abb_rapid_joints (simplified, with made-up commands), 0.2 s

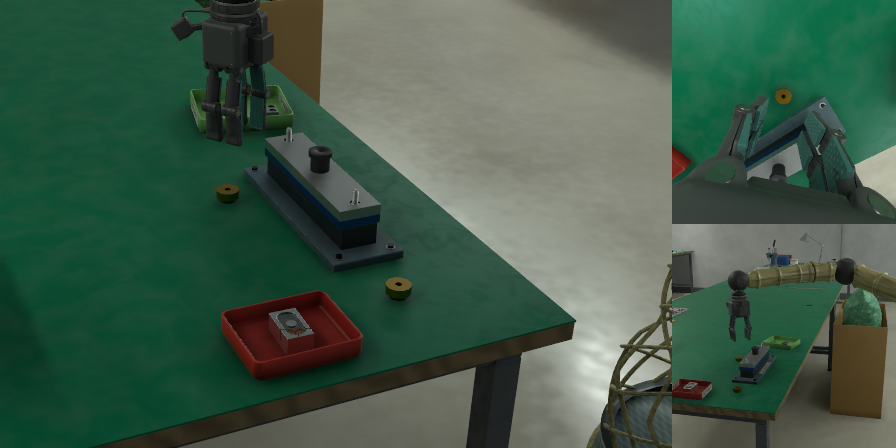R joints 105 23 76 73 106 86 -93, 895 -64 119, -1 1 -100, -63 -77 0, 50. Torso joints 461. Base. Camera 1086 1313 716, -21 -86 -47, -98 21 4
MoveAbsJ [104.5,23.4,75.8,73.1,105.9,86.3,-93.2], v10, fine, tool0;
g_MoveTo 50.2;
Set_torso [461.1];
Set_base [0.0,0.0,0.0];

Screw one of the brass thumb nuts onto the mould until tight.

MoveAbsJ [102.4,23.2,75.5,72.2,104.0,84.7,-102.8], v200, fine, tool0;
Set_base [0.1,0.0,0.0];
